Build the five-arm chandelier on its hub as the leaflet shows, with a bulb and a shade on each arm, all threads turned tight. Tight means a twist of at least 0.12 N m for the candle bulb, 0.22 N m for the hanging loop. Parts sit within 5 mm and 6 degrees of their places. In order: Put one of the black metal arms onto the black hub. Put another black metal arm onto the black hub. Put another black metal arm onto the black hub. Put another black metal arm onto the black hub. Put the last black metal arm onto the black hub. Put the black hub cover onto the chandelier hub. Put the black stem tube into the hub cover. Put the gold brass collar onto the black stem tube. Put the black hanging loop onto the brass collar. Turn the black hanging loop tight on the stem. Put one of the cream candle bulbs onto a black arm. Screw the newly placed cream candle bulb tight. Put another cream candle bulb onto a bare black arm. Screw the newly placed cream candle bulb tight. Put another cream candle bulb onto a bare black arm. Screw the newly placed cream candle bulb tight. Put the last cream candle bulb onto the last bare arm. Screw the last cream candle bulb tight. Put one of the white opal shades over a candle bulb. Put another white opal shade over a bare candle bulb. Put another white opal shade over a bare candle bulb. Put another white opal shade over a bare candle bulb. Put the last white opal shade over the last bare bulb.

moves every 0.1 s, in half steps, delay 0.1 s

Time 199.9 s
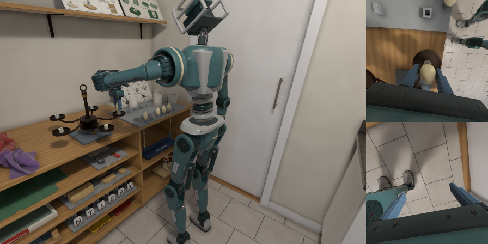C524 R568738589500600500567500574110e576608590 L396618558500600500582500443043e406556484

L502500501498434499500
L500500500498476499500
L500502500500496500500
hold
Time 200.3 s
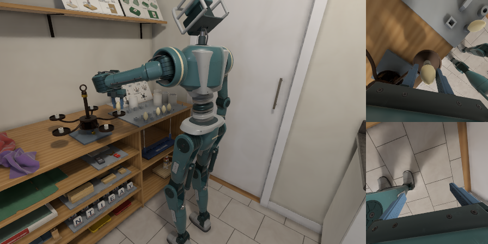C524 R568738589500600500567500574110e576608590 L396618558500600500598500480043e406557484

hold
L500500500500546500483
L500500500500592500500
L500500500502610501500
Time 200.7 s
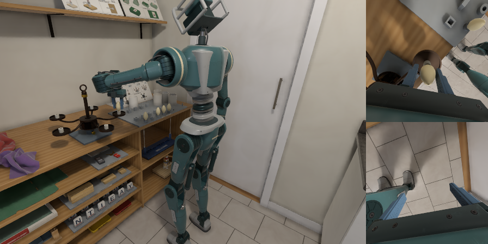C524 R568738589500600500567500574110e576608590 L396618558500600500591500459035e406557484

L498500499502612501500
L498500499502612501500
L497500501502612501492
L497500501502612501500
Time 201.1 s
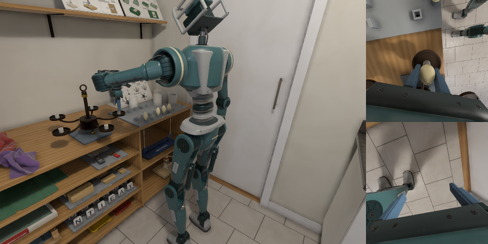C524 R568738589500600500567500574110e576608590 L396618558500600500533500406033e405555485

L499502502502614501500e497486496
L500502500504614500500
L500502500504614500500
L499502502505612498500
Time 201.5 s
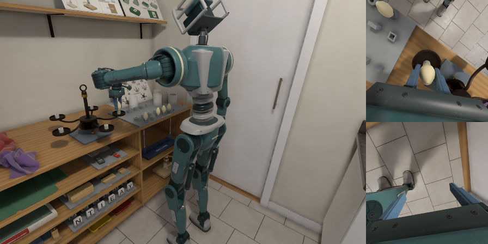C524 R568738589500600500567500574110e576608590 L396618558500600499453499412033e405553485

L497502501504612497500
L498502499504612497500
L500504500504614497500
L501504498501614498500
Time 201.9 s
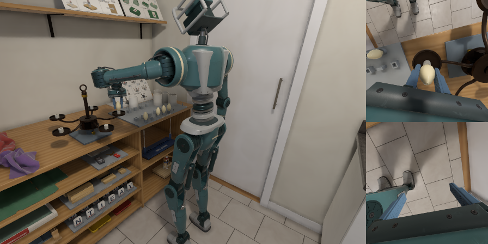C524 R568738589500600500567500574110e576608590 L396618558499600500403499474033e405552485

L499504497501612498500
L499504497501612498500
L496502498500612500500e497486501
L496502498500612500500
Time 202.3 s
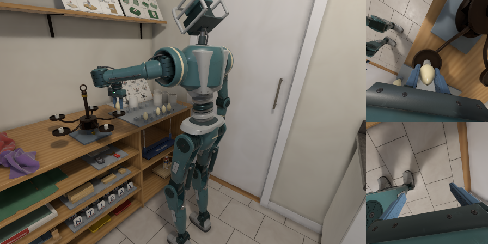C524 R568738589500600500567500574110e576608590 L397618558500600500415500553033e404550485

L495502497500612500500
L497502496500612500500
L497502496502612501500
L496502498502612501500
